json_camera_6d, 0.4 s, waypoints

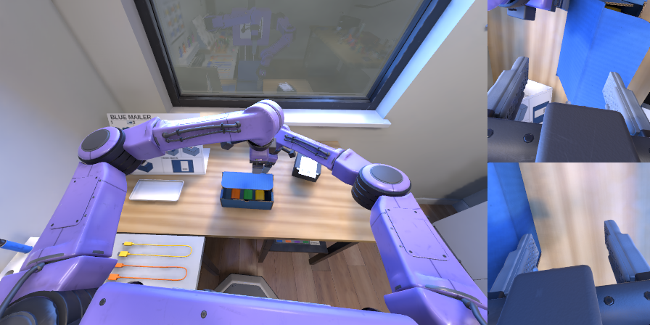R 93 13 780, -21 57 80, 4 -81 59, 75. L 44 -16 543, 2 34 94, -4 94 -34, 85. Base. Head 5 50. Camera 684, 0 -64 -77
{"right": {"position": [0.093, 0.013, 0.780], "rotation": [-0.978, -0.151, -0.145, 0.038, -0.809, 0.586], "gripper": 0.075}, "left": {"position": [0.044, -0.016, 0.543], "rotation": [0.999, 0.034, -0.033, -0.043, 0.939, -0.340], "gripper": 0.085}, "base": [0.000, 0.000, 0.000], "head": [0.088, 0.871]}

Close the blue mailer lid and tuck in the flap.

{"right": {"position": [0.093, 0.013, 0.780], "rotation": [-0.978, -0.151, -0.145, 0.038, -0.809, 0.586], "gripper": 0.075}, "left": {"position": [0.044, 0.035, 0.600], "rotation": [0.998, 0.048, -0.045, -0.064, 0.870, -0.489], "gripper": 0.085}, "base": [0.000, 0.000, 0.000], "head": [0.087, 0.873]}
